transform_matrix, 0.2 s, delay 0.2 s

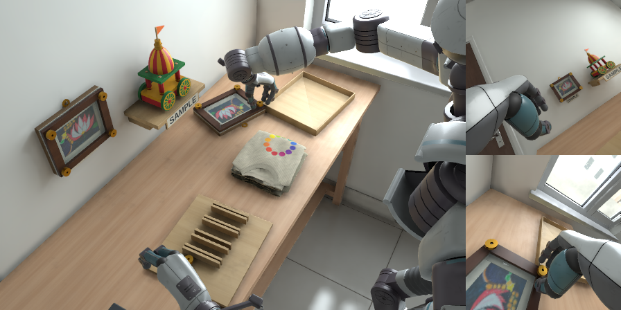R 751 -371 55, 0 -1 -100, -39 -92 1, 38, tips 21 29 153, 34 88 155, 9 88 154. L 534 472 247, 75 -16 -64, -63 13 -77, 24, tips 21 -35 153, 30 -80 155, 6 -80 155. Base. Camera 115 820 1112, 38 -60 -71, -85 -53 -1
right matrix: 0.922 -0.387 -0.002 0.751 -0.387 -0.922 -0.010 -0.371 0.002 0.010 -1.000 0.055; gripper: 0.038; thumb: 0.021 0.029 0.153; index: 0.034 0.088 0.155; middle: 0.009 0.088 0.154
left matrix: -0.202 -0.628 0.752 0.534 -0.979 0.130 -0.155 0.472 0.000 -0.767 -0.641 0.247; gripper: 0.024; thumb: 0.021 -0.035 0.153; index: 0.030 -0.080 0.155; middle: 0.006 -0.080 0.155
base: 0.000 0.000 0.000

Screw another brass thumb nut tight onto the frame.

right matrix: 0.889 0.458 0.004 0.748 0.458 -0.889 0.000 -0.370 0.003 0.002 -1.000 0.054; gripper: 0.037; thumb: 0.021 0.030 0.153; index: 0.034 0.086 0.155; middle: 0.009 0.087 0.154
left matrix: -0.202 -0.628 0.752 0.534 -0.979 0.130 -0.155 0.472 -0.001 -0.767 -0.641 0.247
